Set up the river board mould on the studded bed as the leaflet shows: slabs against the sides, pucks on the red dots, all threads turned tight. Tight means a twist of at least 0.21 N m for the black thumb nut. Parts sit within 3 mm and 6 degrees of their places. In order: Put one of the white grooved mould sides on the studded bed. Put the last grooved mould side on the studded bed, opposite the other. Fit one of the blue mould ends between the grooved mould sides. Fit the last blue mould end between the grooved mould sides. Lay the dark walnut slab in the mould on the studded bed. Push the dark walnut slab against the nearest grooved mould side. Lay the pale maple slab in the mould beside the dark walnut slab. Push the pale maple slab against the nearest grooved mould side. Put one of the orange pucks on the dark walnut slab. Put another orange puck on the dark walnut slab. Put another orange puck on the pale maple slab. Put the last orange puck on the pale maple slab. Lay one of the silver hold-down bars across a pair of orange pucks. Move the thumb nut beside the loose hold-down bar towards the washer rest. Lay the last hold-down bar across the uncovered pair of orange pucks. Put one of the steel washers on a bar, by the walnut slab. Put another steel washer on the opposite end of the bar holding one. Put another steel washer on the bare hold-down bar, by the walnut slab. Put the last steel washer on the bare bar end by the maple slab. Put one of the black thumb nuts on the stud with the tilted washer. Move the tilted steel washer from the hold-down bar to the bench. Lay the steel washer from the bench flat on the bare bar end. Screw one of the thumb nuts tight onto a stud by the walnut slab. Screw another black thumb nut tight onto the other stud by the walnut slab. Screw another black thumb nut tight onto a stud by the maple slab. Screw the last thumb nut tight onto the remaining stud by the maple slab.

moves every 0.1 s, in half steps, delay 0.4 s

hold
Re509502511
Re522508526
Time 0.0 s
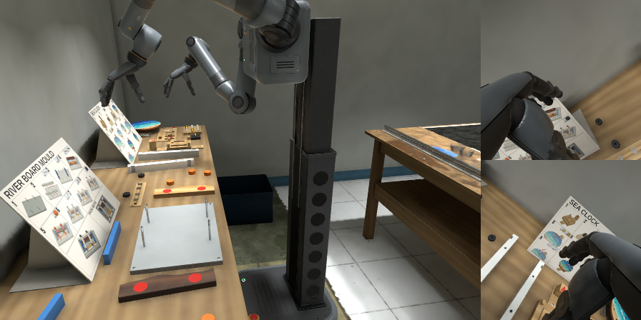C521 R428571645500600501402500482096t517487622i529606624m506607625r482607621e499574600 L398558539500600500598500518096t517513622i529394623m506393625r482393621e464467478

Re529508536
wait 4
B500500497
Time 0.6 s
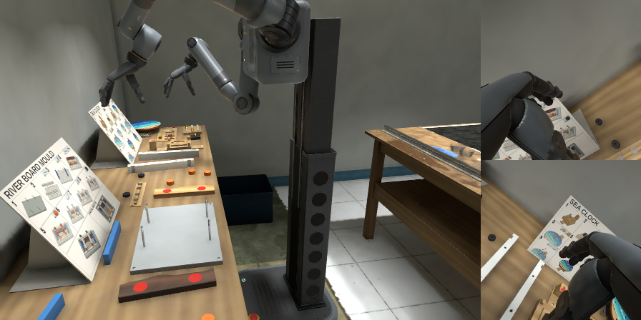C521 R428571645500600501402501482096t517487622i529606623m506607625r482607621e503575605 L398558539500600500598500518096t517513622i529394623m506393625r482393621e464467478

B498500489
B496500476
R505500504 L502498503 B494500463
L503498505 B492500452
R503500505 L502498506 B490501443
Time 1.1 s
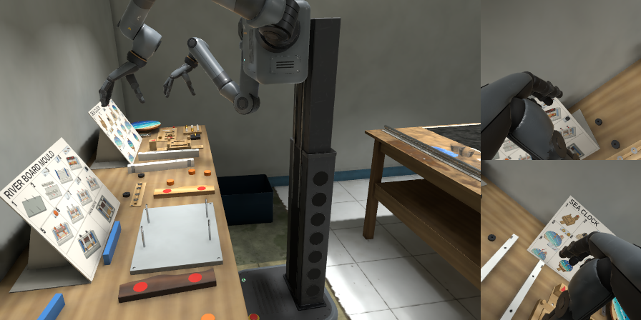C521 R429571646500600501401500483096t517487622i529606623m506607625r482607621e504575605 L398559541500600500599500517096t517513622i529394623m506393625r482393621e463467479

B489501435
B488501430
L503500501 B487501426
B487501424
B487501424
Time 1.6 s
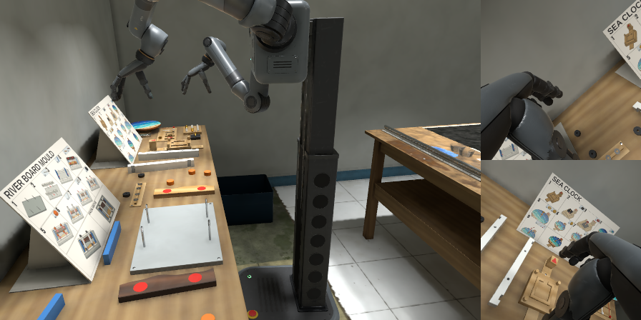C521 R452571665500600501400500502096t517487622i529606623m506607625r482607621e518575611 L401558568500600500600500498096t517513622i529394623m506393625r482393621e454467495

R503500501 B488501426
B488501430
B489501436
R498498497 B490501445
L498500497 B492501455
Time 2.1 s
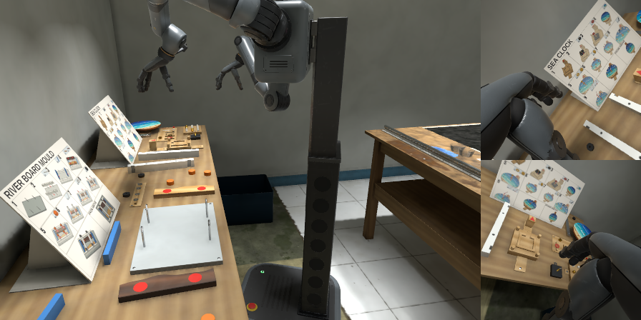C521 R492571686500600501405500530096t517487622i529606623m506607625r482607621e540575615 L416559607500600500595500470096t517513622i529394623m506393625r482393621e445467521

B494500466
B496500477
R494500499 L496500498 B498500489
R494500499 L495500496
hold
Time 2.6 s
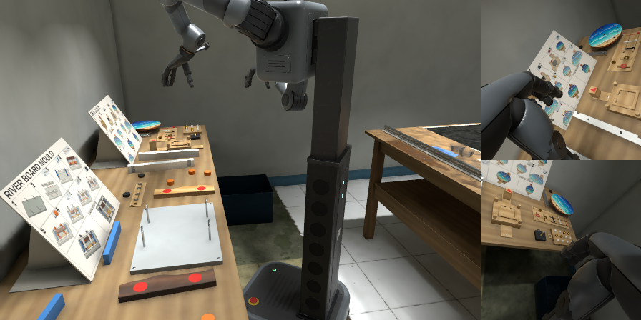C521 R522571692500600501413500548096t517487622i529606623m506607625r482607621e555575614 L433558630500600500588500452096t517513622i529394623m506393625r482393621e444467541

hold
hold
hold
hold
R500504500 L500504500
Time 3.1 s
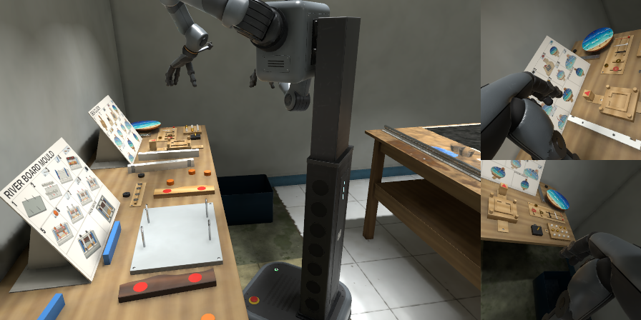C521 R524571692501600501413500550096t517487622i529606623m506607625r482607621e556575613 L433559631500600500587500450096t517513622i529394623m506393625r482393621e444467542

R499516498e500516500 L499516498e500516500
R499532498e498534501 L499532498e500534500
R500544500e500544500 L500544500e500544500
R501552502e503542493 L501552502e499546503
R500550500e503540493 L500550500e498546504
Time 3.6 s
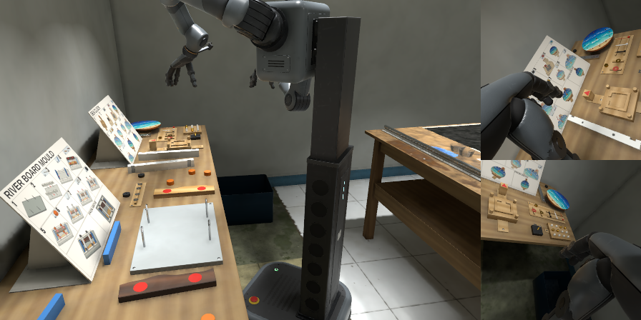C521 R525573693501600501413500550096t517487622i529606623m506607625r482607621e557576613 L434560631500600500587500450096t517513622i529394623m506393625r482393621e444468542

R500542500e501540497 L500542500e500542500
R500538500e500540500 L500538500e500538500
R502538499e501540502 L500538500e500538500
R500538500e500540500 L500538500e500540500
R500538500e498540501 L500538500e500538500
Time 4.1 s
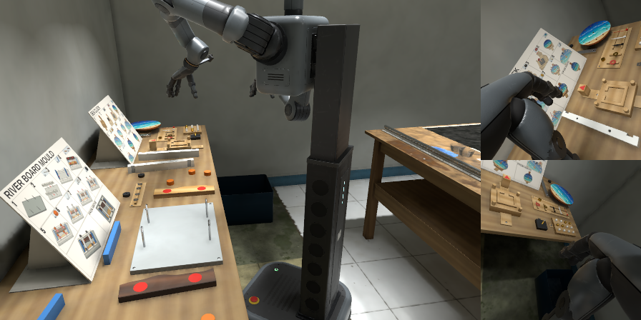C521 R524586693501600501413500550096t517487622i529606623m506607625r482607621e557588612 L434573632500600500587500450096t517513622i529394623m506393625r482393621e444480542

R500538500e498540501 L500538500e502538499
R500536500e499540503 L500536500e501538497
R500528500e498540508 L501528497e501536494
R500516500e498528508 L501516497e501522494
L500504500
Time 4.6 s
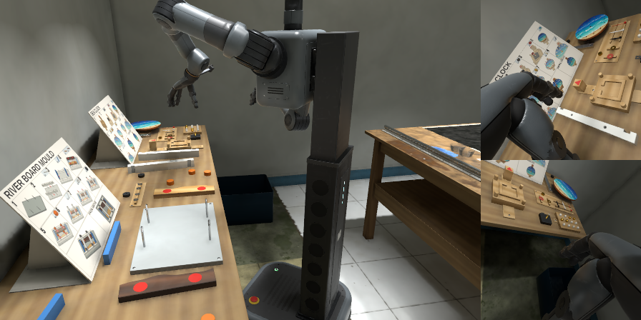C521 R525596693501600501413500550096t517487622i529606623m506607625r482607621e557599612 L434584632500600500587500450096t517513622i529394623m506393625r482393621e444491543

hold
R502500499
hold
hold
hold
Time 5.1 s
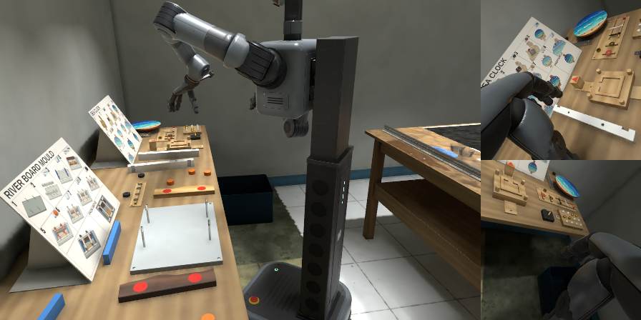C521 R524600693501600501413500550096t517487622i529606623m506607625r482607621e557605614 L434588631500600500587500450096t517513622i529394623m506393625r482393621e444496542

L501502502502496499500
L502500503505492497500
L502500506509488492500
L499502510512482490500
L499502513514478486500
L500500514518472483500e498506501
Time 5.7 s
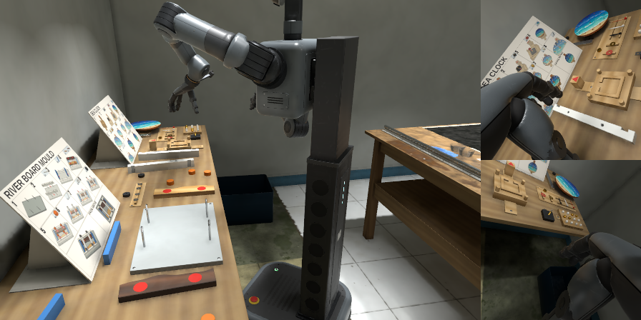C521 R525600693501600501413500550096t517487622i529606623m506607625r482607621e557605614 L434588632501600501588500453096t517513622i529394623m506393625r482393621e444496542

L498500516521466481500e499504503
L497500517522462478500e497510502
L496500519525458476500e494514502
L493500522527452472500e494514502
L490498521529448471500
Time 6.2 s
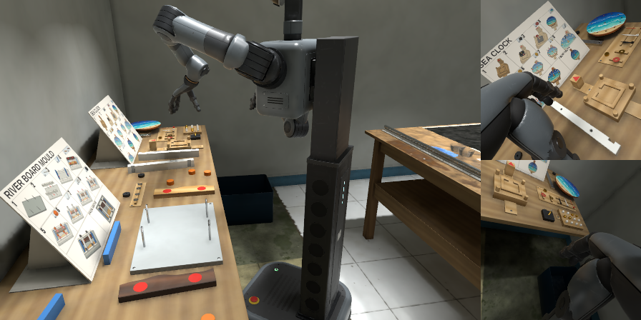C521 R525600693501600501413500550096t517487622i529606623m506607625r482607621e557605614 L434588636513597519596492474096t517513622i529394623m506393625r482393621e443498542

L487498520530442469500
L484498520530438466500
L481500518532434465500e495518503
L478498517533430464500e496516501
L476500514531428460500e494520499
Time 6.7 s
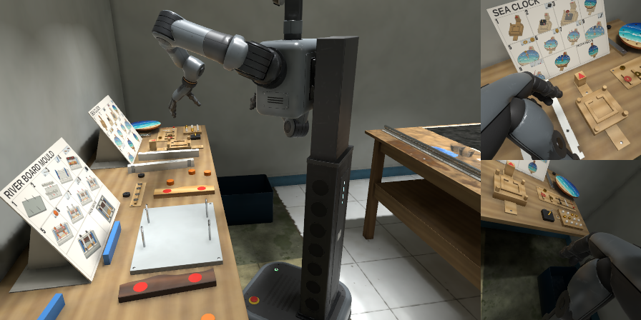C521 R525600693501600501413500550096t517487622i529606623m506607625r482607621e557604613 L432587643520584551593468516096t517513622i529394623m506393625r482393621e441503542

L473502510532424457500e494522502
L472506509532422457500
L470506505531420456500
L471510500530418454500
L472512497529416452500
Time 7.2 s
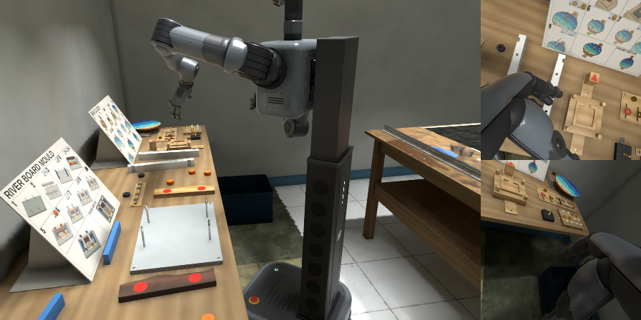C521 R525600693501600501413500550096t517487622i529606623m506607625r482607621e557605614 L425587648500558581549429551096t517513622i529394623m506393625r482393621e440509542

L473514496526416452500
L476518492525416450500
L479520490525414450500
L481520489523416451500
L485520488520418451500
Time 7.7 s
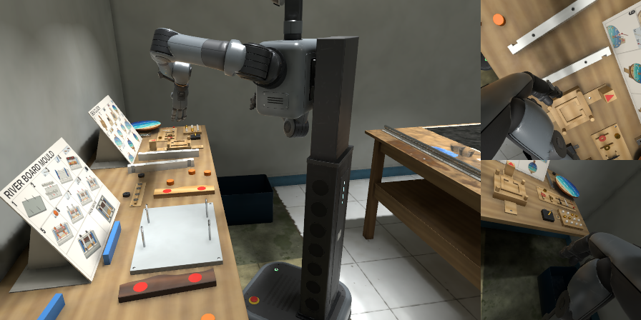C521 R525600693501600501413500550096t517487622i529606623m506607625r482607621e557605613 L415589648456545578474411537096t517513622i529394623m506393625r482393621e438516542

L489520491519418449500
L492520491517420450500
L496520493516424451500
L497518495516428451500e497530495
L496516498515430454500
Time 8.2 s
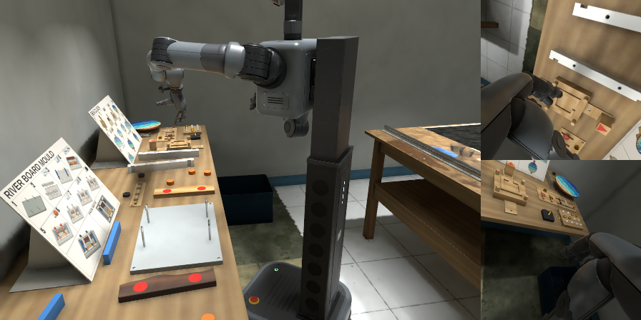C521 R525600693501600501413500550096t517487622i529606623m506607625r482607621e557605613 L410595644431561540428434476096t517513622i529394623m506393625r482393621e437522542

L496514498514434455500
L500512500513438458500
R500500500 L498510501511442462500
L497508502509448463500
L497508502508452466500e499522496
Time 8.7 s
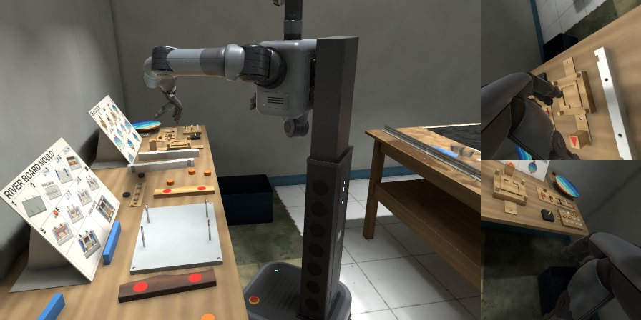C521 R525600693501600501413500550096t517487622i529606623m506607625r482607621e557604613 L409601642449586507443473422096t517513622i529394623m506393625r482393621e437528541

L498506504508458468500
L497504502507462471500
L497502502506466477500
L497502502504472481500
L498500504505480485500
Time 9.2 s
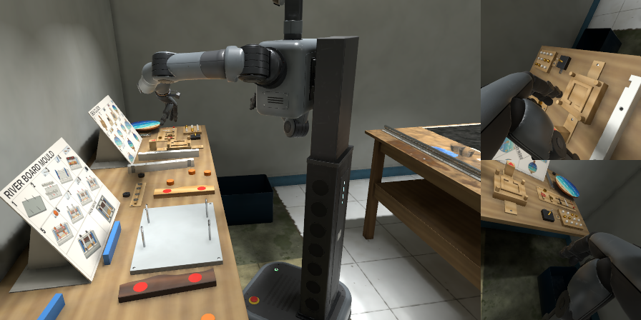C521 R525600693501600501413500550096t517487622i529606623m506607625r482607621e557604613 L410604642480598497482494402096t517513622i529394623m506393625r482393621e437533540

L497500502504486488500
L497500499502490492500
L500500500502494496500
hold
L500500500
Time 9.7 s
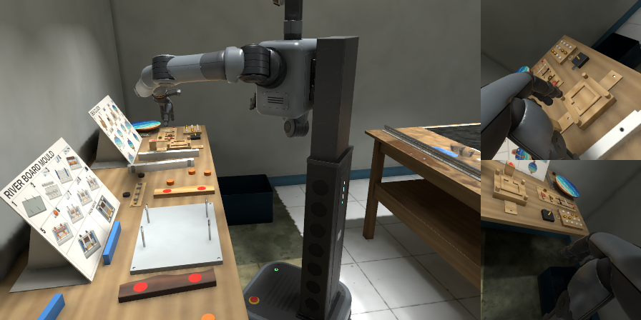C521 R525600693501600501413500550096t517487622i529606623m506607625r482607621e557604613 L409604643498600499506500400096t517513622i529394623m506393625r482393621e437534540

hold
hold
L500524500t500496501i500504501m500505500r500505500
L500550500t500490502i499510501m500511500r501511500
L500570500t500490501i499512501m500512500r501512500
L501578502t500488500i499512500m500512500r501512500
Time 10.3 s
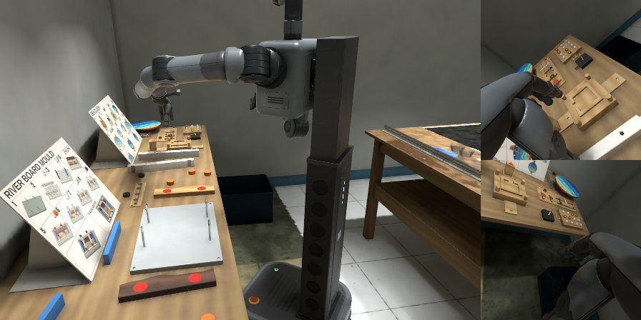C521 R525600693501600501413500550096t517487622i529606623m506607625r482607621e557604613 L409604643500600500509500400096t517513622i529394623m506393625r482393621e437534539

L502576499498500501500t500489500i499511500m500512500r501512500
L500564500t500488500i499511500m500512500r501512500
L500550500t500486500i499511500m500512500r501512500
L502536499t500494500i500502500m500501500r500505500
L500518500t501482498i499508499m500504499r500504500
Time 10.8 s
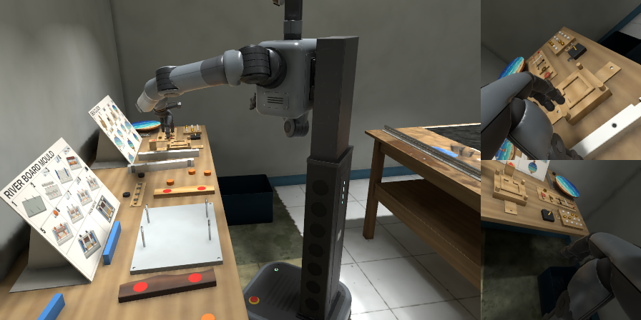C521 R524600693501600501413500550096t517487622i529606623m506607625r482607621e557604613 L409622643500600500509500400069t517497624i527412625m506411625r484411621e439545543

Lt500499500i500504500m500504500
L500500500t500496500i500505500m500504500r500502500
Lt499504500i500499500m500502500
L499502498i500499500m500501500r500501500
L497518495t500502500
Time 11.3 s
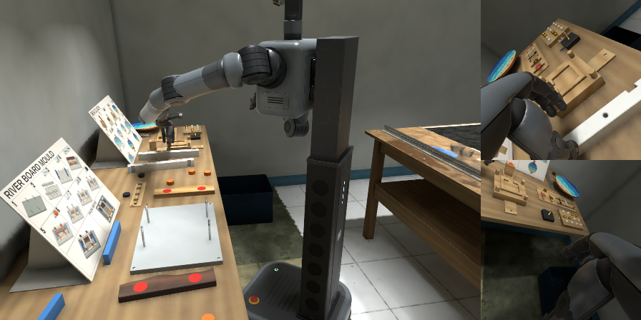C521 R525600693501600501413500550096t517487622i529606623m506607625r482607621e557604613 L409631643500600500509500400039t518479623i526424624m506421624r485422621e442551545

L494534492
L497542492
L497544495
L499538498
L500530500
L500516500
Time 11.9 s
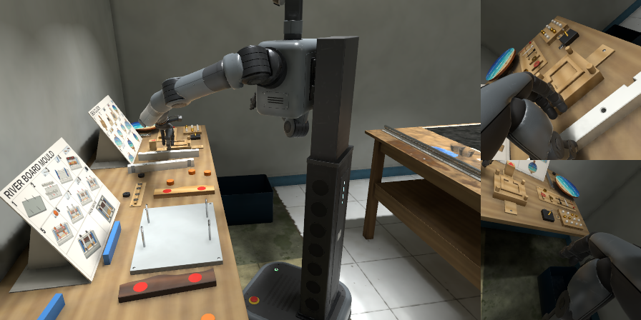C521 R525600693501600501413500550096t517487622i529606623m506607625r482607621e557604613 L409636642500600499508499400042t517483623i526424625m506424624r485423621e444555546

L500504500
hold
hold
Lt500498500i500503500m500502500r500503500
Lt500496500i500505500m500505500r500505500
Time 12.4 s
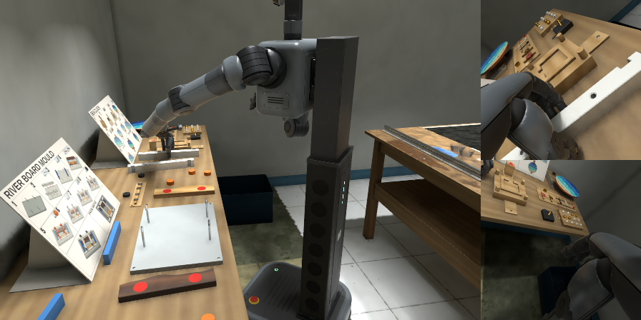C521 R525600693501600501413500550096t517487622i529606623m506607625r482607621e557604613 L408643642500600499508499400042t517483623i526424625m506424624r485423621e447560548

Lt500496500i500505500r500505500
Lt500496500i500505500m500505500r500505500
Lt500497500i500505500m500505500r500505500
Lt500497500i500505500m500505500r500505500
Lt500497500i500505500m500505500r500505500
Lt500496500i500500499m500505500r500505500
Lt500496500i500499500m500505500r500505500
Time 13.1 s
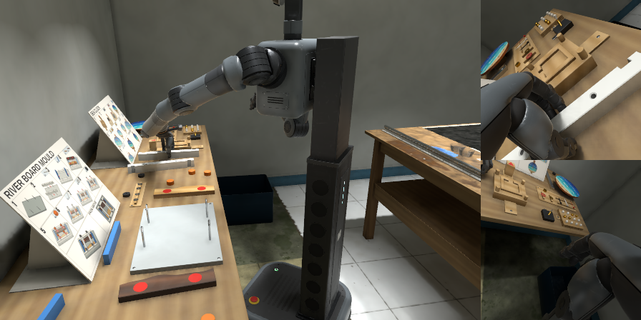C521 R525600693501600501413500550096t517487622i529606623m506607625r482607621e557604613 L408643642500600499508499400031t517478623i526430625m506430624r485430621e447560548

Lt499500500i500501500m500500499r500505500
Lt501485496i499510498m500504498r500503499
Lt503470489i499518494m500508496r500505498
L500496500t505461483i498521492m500511496r501507498
L500472500r500506498
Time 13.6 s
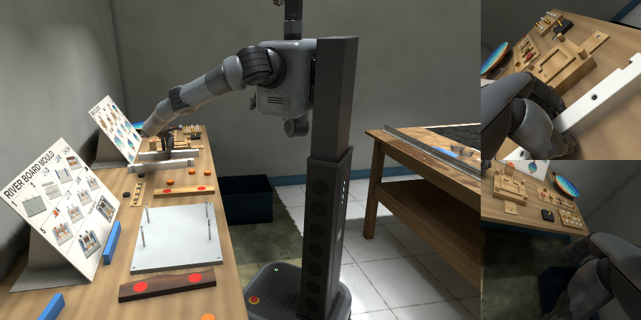C521 R525600693501600501413500550096t517487622i529606623m506607625r482607621e557604613 L408643642500600499508500400024t517475624i525433625m506436625r486437621e447560548

L500440500t505462483i498522492m500512496
L501410494r501507498
L502392482i498523491
L504396452500510500500
L508416418500518500500
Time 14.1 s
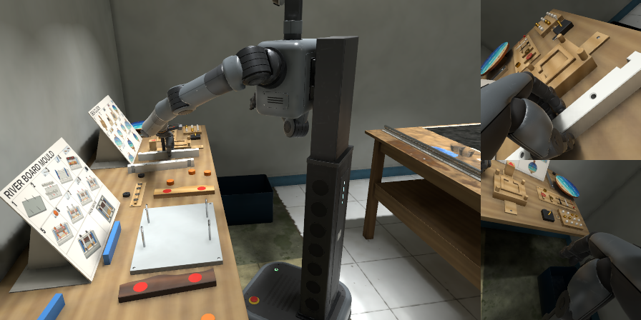C521 R524601693501600501413500550096t517487622i529606623m506607625r482607621e557604613 L408639642500600500508500400019t517472623i525436624m506437624r486438621e444556546

L508450392499524498500
L509478376499528498500
L512496372501530497500
L512498372501532497500
L512500372499534498500
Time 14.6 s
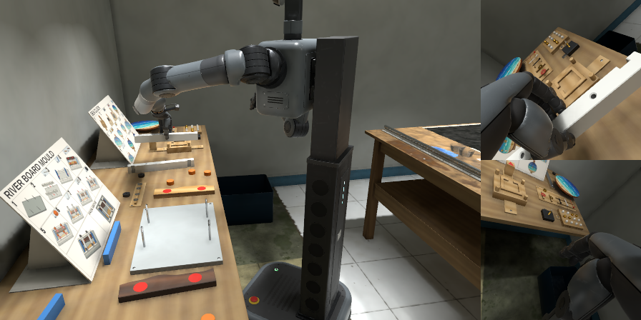C521 R525601693501600500413500550096t517487622i529606623m506607625r482607621e557604613 L410615629499600500500500400019t518472623i525436625m506437624r486439622e435539524

L512500372499536498500
L512500372499538498500
L511500371500538500500
L511502371500538500500
L512500372499540498500
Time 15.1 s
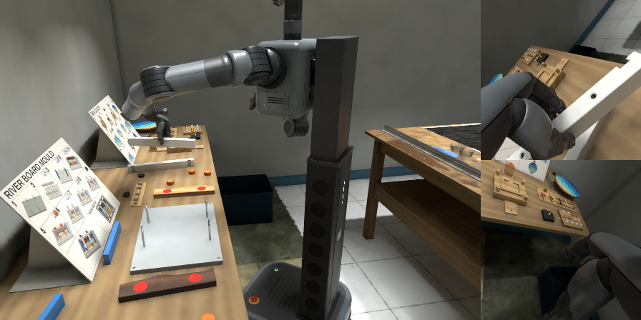C521 R524600693501600500413500550096t517487622i529606623m506607625r482607621e557604613 L413614594499600500471500404019t518473623i525436625m506437624r486439622e440538496

L510500374499540498500
L510500374497540499500
L512500372497540499500
L512500370499538498500
L512500370499538498500
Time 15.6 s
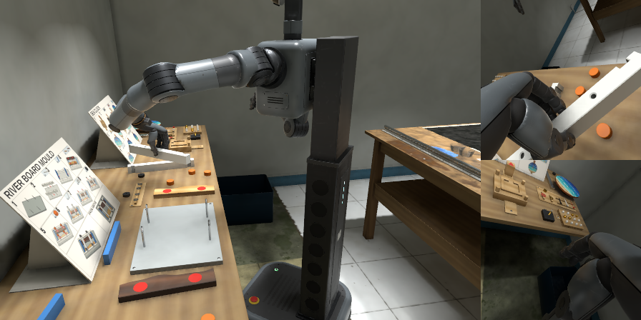C521 R524600692501600501413500550096t517487622i529606623m506607625r482607621e557604613 L417614560499600501439500421019t518473623i525436625m506437624r486439621e449533478

L511500371500538500500
L510500374500536500500
L512500372497534499500
L512500370497532499500
L512500372499530498500
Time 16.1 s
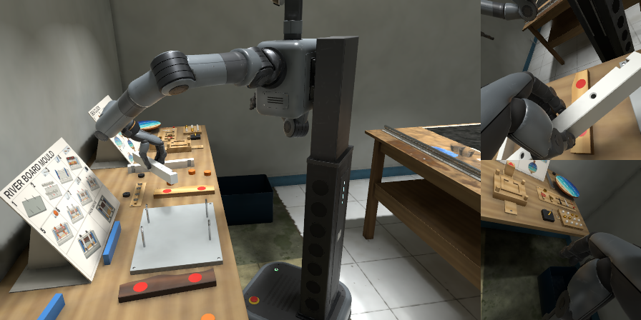C521 R524600692501600501413500550096t517487622i529606623m506607625r482607621e557604613 L420614525499600500415500448019t518473623i525436625m506437624r486439621e458526468

L511502378499528498500
L510502388500524500500
L510506402498520501500
L507512423498514501500
L505522453497508499500
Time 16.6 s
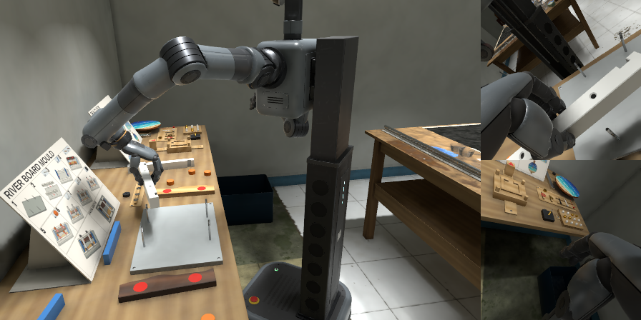C521 R525600692501600501413500550096t517487622i529606623m506607625r482607621e557604613 L424614490500600500403500476019t518473623i525436625m506437624r486439621e465519463

L502528477
L500518493500502500500
Lt503462483m500511495r501507497
hold
hold
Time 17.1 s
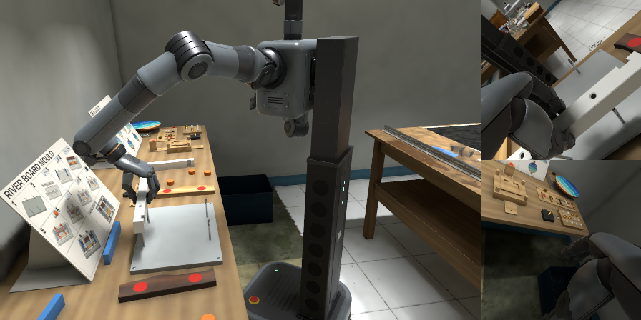C521 R525600692501600501413500550096t517487622i529606623m506607625r482607621e557604613 L426618470500600500401500490019t518473623i525436625m506437624r486439621e467519462

hold
L502500496498502501500
L504502492497504499500
L504502492497504499500
hold
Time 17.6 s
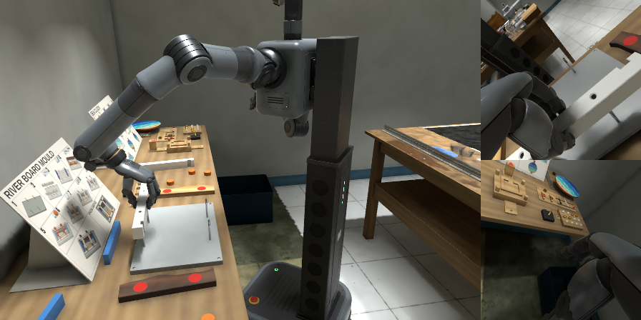C521 R525600693501600501413500550096t517487622i529606623m506607625r482607621e557604613 L426620469500600500400500490019t517473623i525436625m506437624r486439621e467519462

hold
hold
hold
L500502500
L500506500
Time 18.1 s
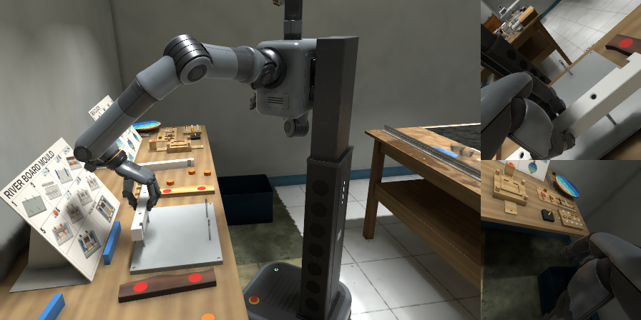C521 R524600693501600501413500550096t517487622i529606623m506607625r482607621e557604613 L426620468500600498400500493019t517473623i525436625m506437624r486439621e467519462

L500508500
L500508500
L501510502
L501510502
L500508500
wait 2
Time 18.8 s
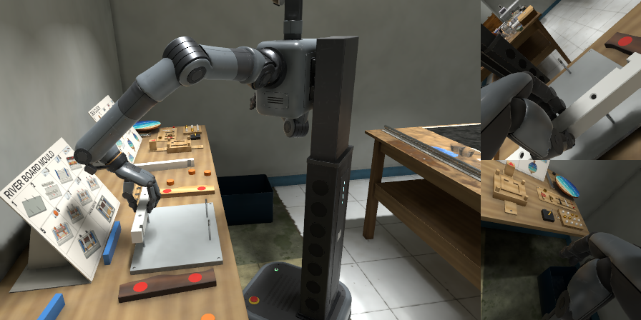C521 R524600692501600501413500550096t517487622i529606623m506607625r482607621e557604613 L426623468500600498400500493019t517473623i525436625m506437624r486439621e466521462

hold
hold
L500514500
L500532500
L502538499
L500536500
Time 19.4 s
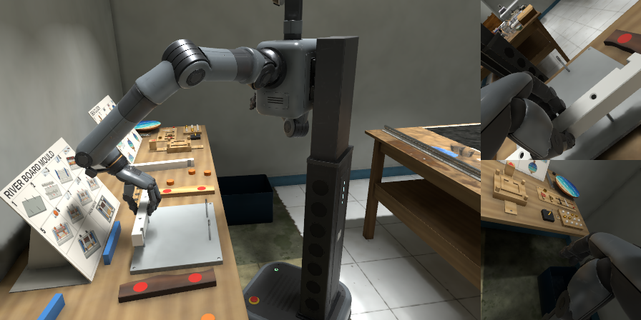C521 R524600693501600501413500550096t517487622i529606623m506607625r482607621e557604613 L426624468500600498400500493019t517473623i525436625m506437624r486439621e466522462

L500532500
L503528501
L502524499
L500520500
L500514500
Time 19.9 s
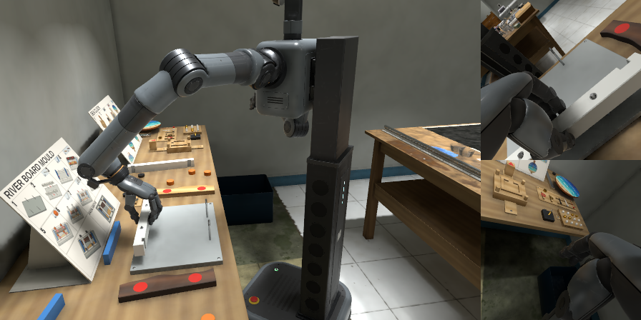C521 R524600693501600501413500550096t517487622i529606623m506607625r482607621e557604613 L426634468500600498400500493019t517473623i525436625m506437624r486439621e463528464

L501508502
L500502500
hold
hold
L500502500t503471489i499517494m500508497r500505498
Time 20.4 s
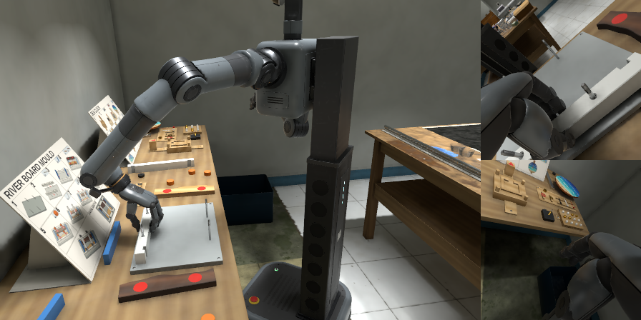C521 R524600693501600501413500550096t517487622i529606623m506607625r482607621e557604613 L426639468500600498400500493019t517473623i525436625m506437624r486439621e462532464

Lt501490497i500506498m500503499r500502499
Lt500501500i500499500m500499500r500499500
Lt500501500i500499500m500499500r500499500
Lt500501500i500498500m500498500r500498500
Lt500501500i500498500m500498500r500497500
Lt500504500i501495500m500494500r499493500
Lt500509500i501490500m500489500r499489500
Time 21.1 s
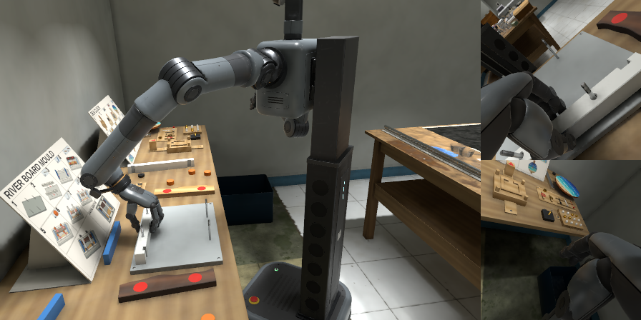C521 R525600693501600501413500550096t517487622i529606623m506607625r482607621e557604613 L426639468500600498400500493023t517475623i525435625m506436624r486438621e462532465

Lt500507500r499489500
hold
Lt500501500
hold
L500496500
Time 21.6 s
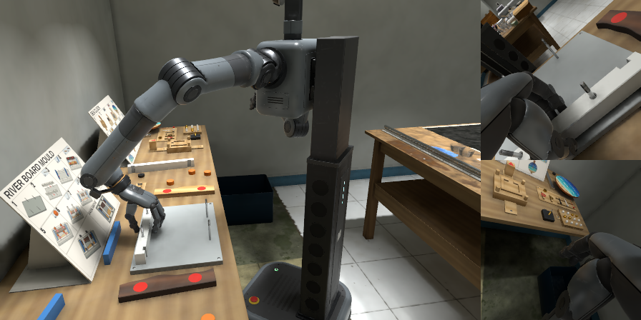C521 R525600693501600501413500550096t517487622i529606623m506607625r482607621e557604613 L426639468500600498400500493041t517483623i526425625m506425624r485426621e462532465

L500474500t500499500
L501446502
L500418514500496500500
L497406531500492500500
L492424565502482499500
L487452600502472499500
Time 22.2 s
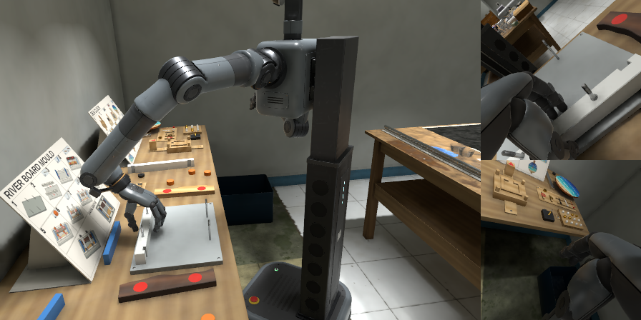C521 R524600692501600501413500550096t517487622i529606623m506607625r482607621e557604613 L426635468500600498400500493043t517483623i526423625m506424624r485423621e463528463

L483478616502466499500
L482492622502462499500
L485498623502458499500e477520515
L485500623502456499500e476514518
L485500623502452499500e476518518
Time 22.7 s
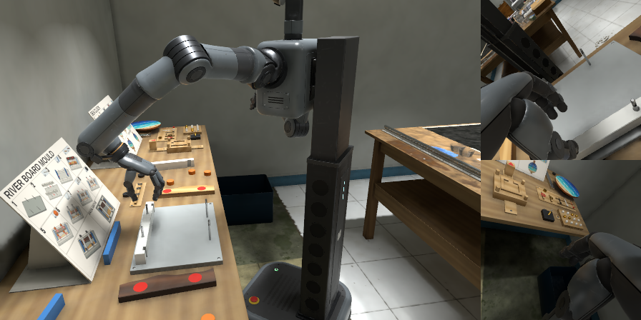C521 R525600693501600501413500550096t517487622i529606623m506607625r482607621e557604613 L424617485499600498403499476043t517483623i526423625m506424624r485423621e465520463

L485500623503450501500
L485500623501450502500
L485500623501450502500
L483500624503450501500
L483500624503450501500
